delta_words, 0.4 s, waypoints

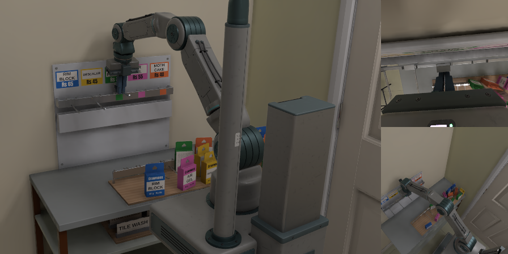R -241 516 1779, -9 98 16, 87 0 50, 3. Base. Camera 818, 1 34 94, 100 -3 0

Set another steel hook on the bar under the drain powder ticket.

R down 7 away 2 tipaway 0 close 3
